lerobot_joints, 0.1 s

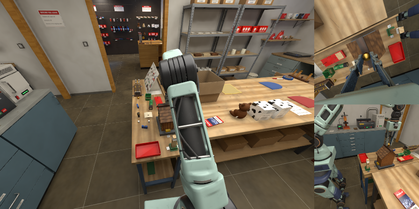R joints -13 40 -24 68 16 76 84, 625 -4 281, -1 1 -100, -100 8 1, 26. Torso joints 450. Base. Camera 5 127 739, 78 -8 -62, -10 -100 0
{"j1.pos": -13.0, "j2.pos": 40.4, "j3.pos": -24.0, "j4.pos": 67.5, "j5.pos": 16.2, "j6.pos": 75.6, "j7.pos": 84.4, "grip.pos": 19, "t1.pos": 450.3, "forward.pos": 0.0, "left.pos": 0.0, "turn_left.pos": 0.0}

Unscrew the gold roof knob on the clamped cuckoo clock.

{"j1.pos": -9.7, "j2.pos": 39.5, "j3.pos": -18.2, "j4.pos": 67.7, "j5.pos": 12.2, "j6.pos": 74.7, "j7.pos": 59.1, "grip.pos": 0, "t1.pos": 450.4, "forward.pos": -0.2, "left.pos": 0.0, "turn_left.pos": 0.0}
